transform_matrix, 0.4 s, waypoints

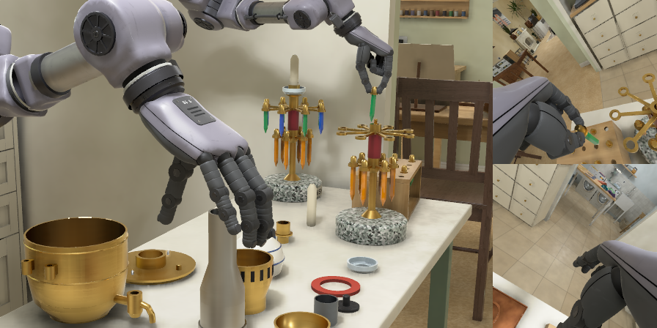R 600 -440 270, 0 0 -100, 100 0 0, 96, tips 15 -12 123, 26 105 124, 5 106 125, -16 106 122, -40 102 103. L 454 519 303, 0 1 -100, -89 -45 -1, 0, tips 14 -36 123, 21 -57 125, 5 -45 64, -12 -42 56, -28 -39 51. Base. Camera 989 -1107 506, -45 86 -22, 88 47 1
right matrix: 0.000 1.000 -0.001 0.600 1.000 0.000 0.000 -0.440 0.000 -0.001 -1.000 0.270; gripper: 0.096; thumb: 0.015 -0.012 0.123; index: 0.026 0.105 0.124; middle: 0.005 0.106 0.125; ring: -0.016 0.106 0.122; little: -0.040 0.102 0.103
left matrix: 0.448 -0.894 0.003 0.454 -0.894 -0.448 0.011 0.519 -0.009 -0.008 -1.000 0.303; gripper: 0.000; thumb: 0.014 -0.036 0.123; index: 0.021 -0.057 0.125; middle: 0.005 -0.045 0.064; ring: -0.012 -0.042 0.056; little: -0.028 -0.039 0.051
base: 0.000 0.000 0.000

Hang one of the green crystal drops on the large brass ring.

right matrix: 0.000 1.000 0.000 0.600 1.000 0.000 0.000 -0.440 0.000 0.000 -1.000 0.270
left matrix: 0.447 -0.895 0.001 0.452 -0.895 -0.447 0.003 0.468 -0.002 -0.002 -1.000 0.317; gripper: 0.001; thumb: 0.017 -0.049 0.120; index: 0.020 -0.045 0.121; ring: -0.011 -0.041 0.056; little: -0.027 -0.039 0.051
